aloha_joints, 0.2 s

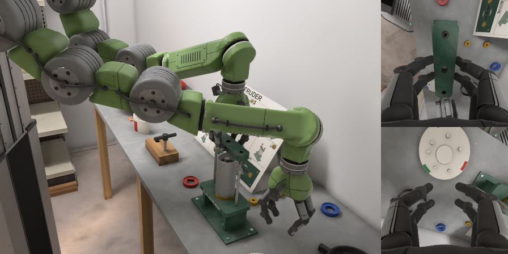R joints 3 50 17 19 147 104 1, 683 -227 162, 0 0 -100, -80 60 0, 41, tips 19 -29 147, 18 28 146, -18 29 147, -18 -28 147. L joints -26 19 55 38 123 144 -2, 554 -32 263, -1 0 -100, 88 48 -1, 34, tips 18 25 146, 18 -25 147, -18 -25 146, -18 25 146. Torso joints 809. Base. Camera 471 -903 756, -2 89 -46, 100 4 2
[-0.451, 0.326, 0.952, 0.658, 2.153, 2.513, -0.038, 0.27, 0.018, 0.025, 0.146, 0.018, -0.025, 0.147, -0.018, -0.025, 0.146, -0.018, 0.025, 0.146, 0.047, 0.871, 0.295, 0.334, 2.573, 1.809, 0.025, 0.32, 0.019, -0.029, 0.147, 0.018, 0.028, 0.146, -0.018, 0.029, 0.147, -0.018, -0.028, 0.147, 0.809, 0.000, 0.000, 0.000]

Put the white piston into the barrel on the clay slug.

[-0.453, 0.332, 0.931, 0.664, 2.166, 2.497, -0.031, 0.15, 0.019, 0.002, 0.137, 0.017, 0.009, 0.131, -0.018, 0.007, 0.133, -0.019, -0.007, 0.131, 0.047, 0.870, 0.297, 0.334, 2.573, 1.810, 0.024, 0.32, 0.019, -0.029, 0.146, 0.018, 0.029, 0.146, -0.018, 0.028, 0.147, -0.018, -0.028, 0.147, 0.809, 0.000, 0.000, 0.000]
